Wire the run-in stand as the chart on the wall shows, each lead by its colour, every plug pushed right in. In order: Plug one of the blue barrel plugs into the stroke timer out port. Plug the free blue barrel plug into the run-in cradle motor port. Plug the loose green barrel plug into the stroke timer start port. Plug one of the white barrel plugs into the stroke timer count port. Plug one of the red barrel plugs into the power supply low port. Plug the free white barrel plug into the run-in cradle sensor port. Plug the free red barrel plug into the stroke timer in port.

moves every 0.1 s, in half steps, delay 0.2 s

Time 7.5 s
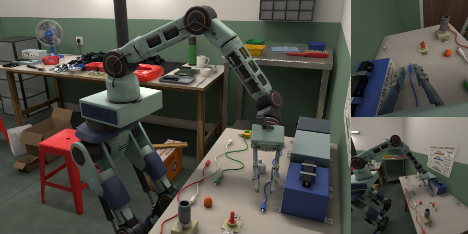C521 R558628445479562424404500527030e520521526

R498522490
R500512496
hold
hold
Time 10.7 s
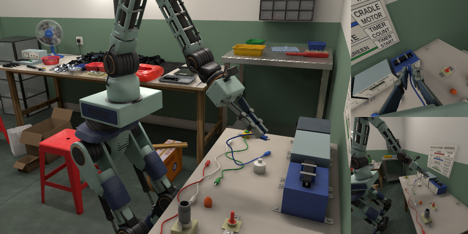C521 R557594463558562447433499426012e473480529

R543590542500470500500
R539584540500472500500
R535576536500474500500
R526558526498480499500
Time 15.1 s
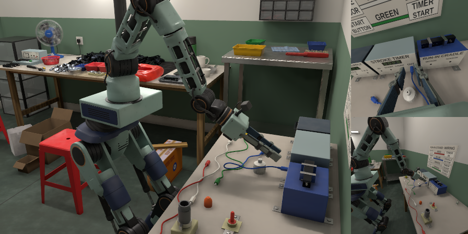C521 R573618481581555479475500403030e478501500

R485500557500464496500
R487500557502464496500
R490500559501464498500
R491502557500464500500
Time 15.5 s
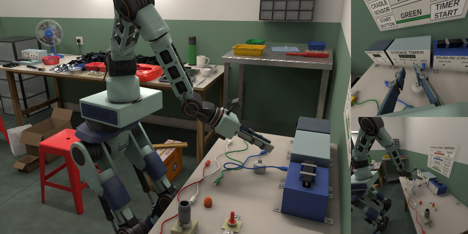C521 R569617493587550501501500400030e468504493

R495508554498464504500
R498514545499464508500
R505524539498466510500
R511532531495466511500
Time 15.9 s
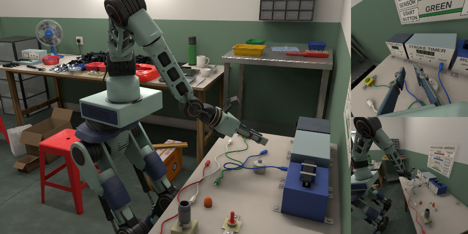C521 R567617505583550524528499404030e464507489

R514536523492468514500
R515536517492474514500
R512530512493480510500
R508522506492486508500
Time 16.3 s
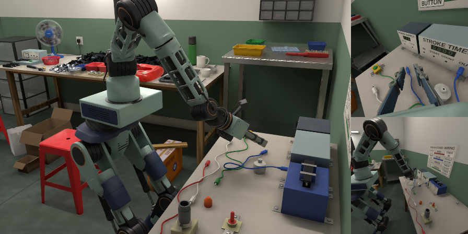C521 R569624512570558542551500414030e473509491

R505510504
hold
R500500500500500500500
hold
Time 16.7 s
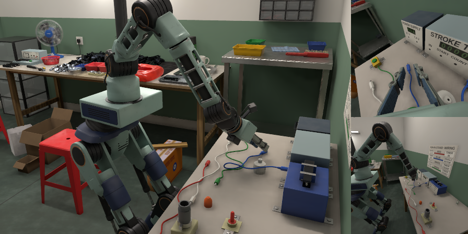C521 R571629514561564547561500420030e482511494

hold
R507506509e499510493
R513514521502500501497
R514520519
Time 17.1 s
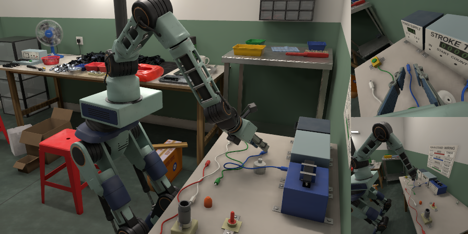C521 R571629514561564547561500421030e482511494

R512522514
R509522510
R506518507
R503510503
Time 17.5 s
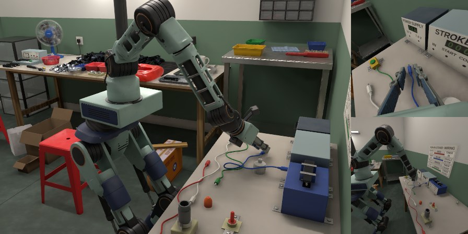C521 R574633518561564547561501421027e484515492

hold
hold
R500500500500500500473
hold
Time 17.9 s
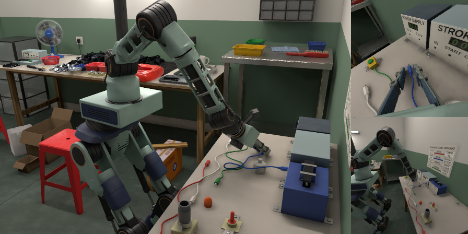C521 R575635519561564547561501421027e485517491

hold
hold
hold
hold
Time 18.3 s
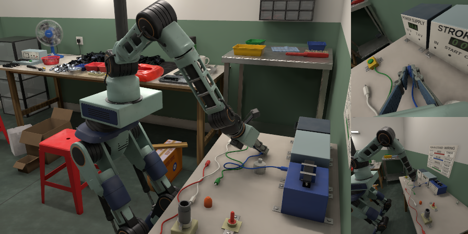C521 R575635519561564547561501421012e485517491

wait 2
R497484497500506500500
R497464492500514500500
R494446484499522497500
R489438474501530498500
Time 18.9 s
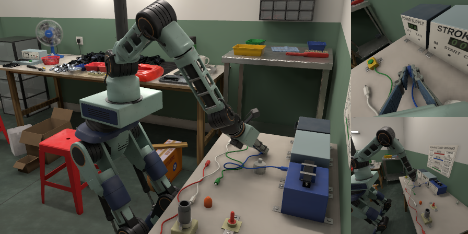C521 R575634518562564546559501419012e484516491

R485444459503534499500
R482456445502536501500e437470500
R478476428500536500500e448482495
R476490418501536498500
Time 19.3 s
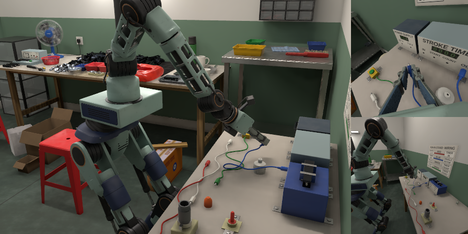C521 R573621512571563531540500408013e472506493

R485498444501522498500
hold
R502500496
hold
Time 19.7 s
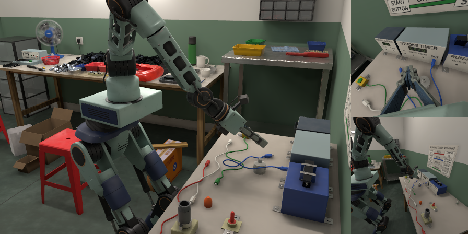C521 R568618498576563514518500402000e464503493

hold
R503510514500498500530
R505522528500496500500
R509534545500494500500
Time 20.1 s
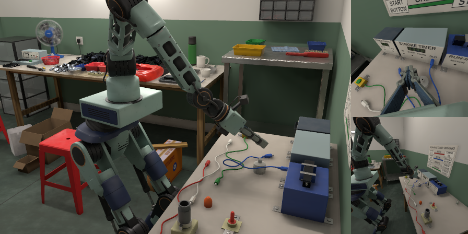C521 R569618498577563514518500402000e464503493

R509540556499492502500
R509534551499494502500
R506526537499496502500
R503514519
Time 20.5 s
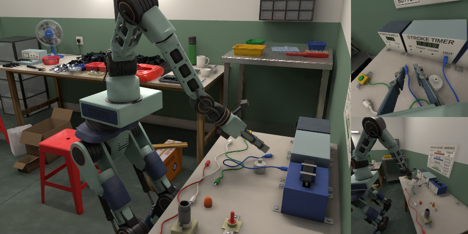C521 R570626508575563518523500403030e472506493

hold
hold
hold
R511508500
R521516502501500498497
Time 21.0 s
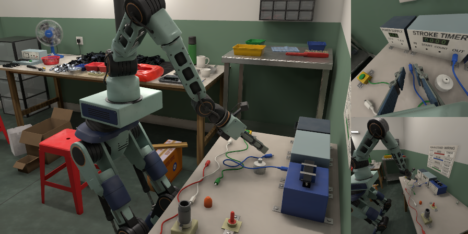C521 R571628511575564518524500403030e477507494

R521524502
R516522503500500500496
R512520503
R507518503
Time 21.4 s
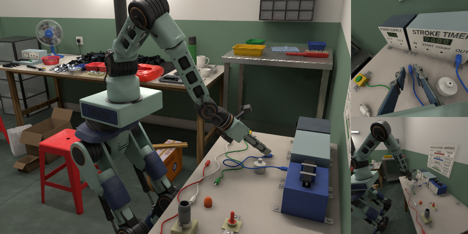C521 R574631511575563518524500403027e480510493

hold
R500504500
R500500500
R500500500500500500474
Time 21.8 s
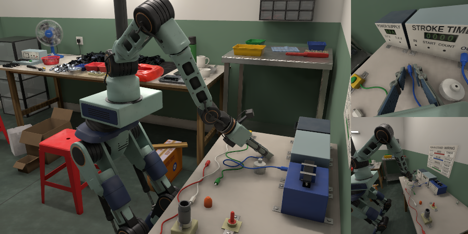C521 R576635512575563518524500403026e483513492

hold
hold
hold
hold
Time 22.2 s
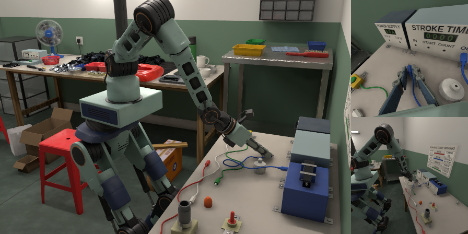C521 R576635512575563518524500403013e483513492

hold
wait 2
R497482501500504500500
R490460502500508500500
R485436500500516500500
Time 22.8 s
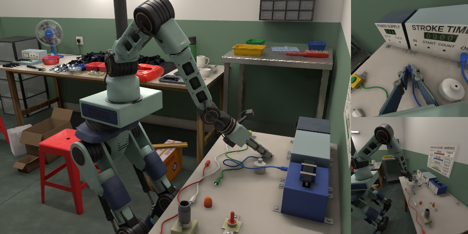C521 R576635512575563518524500403012e483513492

R481422488501522498500
R484440454501528498500
R491472418500532500500
R493494399500532500500
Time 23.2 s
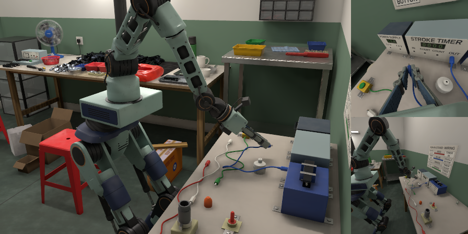C521 R573622511577563509512500401012e480500502

R490506396501532498500
R488518395501532498500
R486526399498530499500
R484530404498528499500
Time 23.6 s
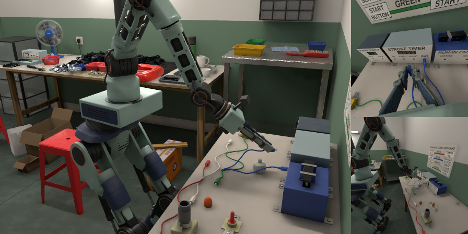C521 R571619490577563491488501401012e477497503

R483532411500526500500
R488526432500520500500
R491516455497514501500
R496508479
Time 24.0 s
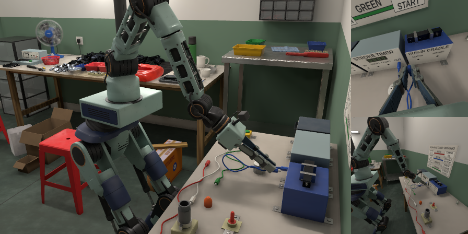C521 R567626469574562475467501405012e480503499

R499502493500502500500
hold
R500500500500500500500
hold
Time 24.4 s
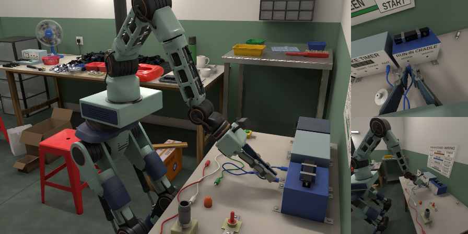C521 R566628463572562470461500408012e481505498

hold
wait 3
R507498499
R514498497501502503500
R516500498
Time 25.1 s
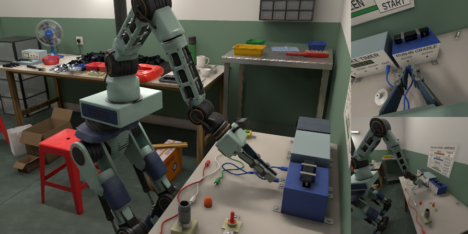C521 R566628463572562470461500408012e481505498

R512498497
R509498493
R511500494499500497500
R516498494
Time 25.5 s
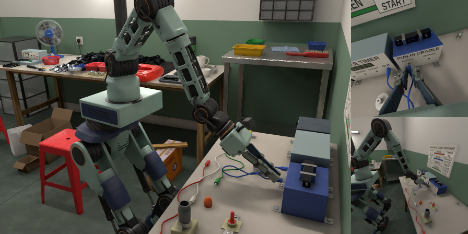C521 R569628462571563469461500408012e483505499

R518498493
R522496490499500497500
R524496489
R524498490
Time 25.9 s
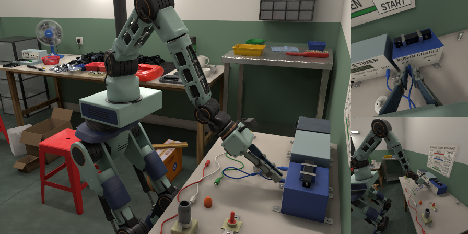C521 R570628461571563469460500408012e484506498

R516496494
R510496496
R503498499497500497500
R499498502498500499500
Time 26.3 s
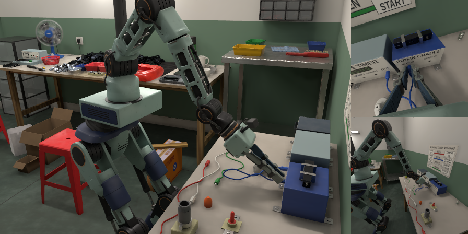C521 R572628461571564470460500408012e484506498

R497500503
hold
hold
R499500502502498501512
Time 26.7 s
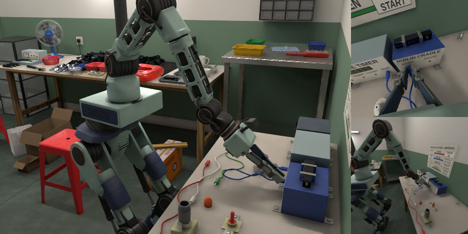C521 R572628461571563469460500408012e485506499

R500500500
hold
R500498500500502500505
R492484503
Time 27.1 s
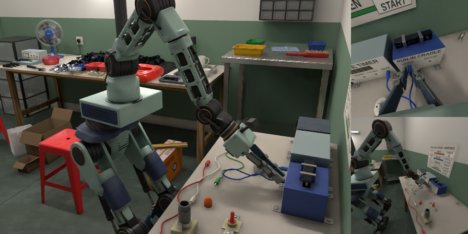C521 R572628461571563470461500408021e484506498

R485470509500506500500
R477468514500516500500
R475474518500528500503
R470482520500534500500
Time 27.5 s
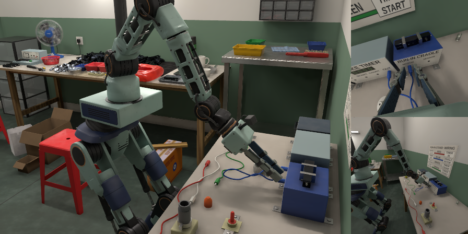C521 R570624462571563468458500409026e483503501

R467488521501536503500
R465494522501538503500
R465496522500538500500
R464498524500538500500
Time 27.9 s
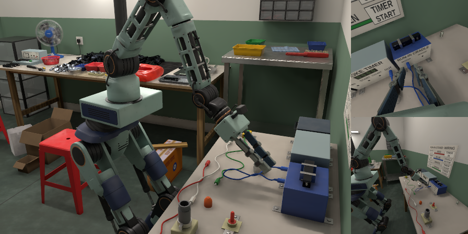C521 R563620466561564453438501421029e489495515

R463500526501538503500e528492553
R464500524501538503500e524494547
R463500521500538500500e524498547
R464502524500538500500e521502543
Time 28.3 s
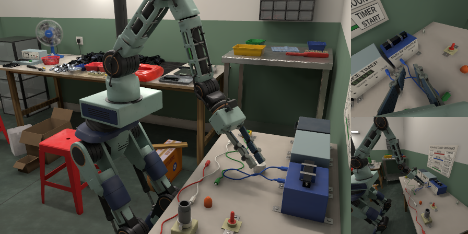C521 R555619471545564438419501441029e495492527

R465502522501538503500e519502536
R465504522501538503500
R467506521502538501500
R469506517500538500500
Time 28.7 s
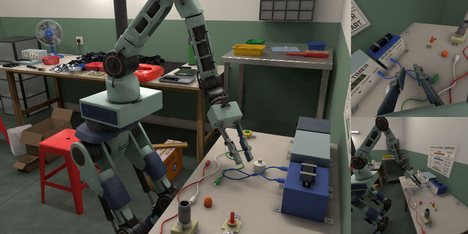C521 R547619476526564428406500467029e500492536

R470506515502538501500
R470510514502536501500
R470512509502536501500
R474514504500538500500
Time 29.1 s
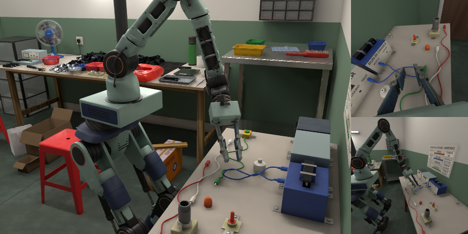C521 R539620480504565424400500495029e503494540

R478518501500538500500
R482522497502536501500
R483524493502532501500
R490522492500524500500
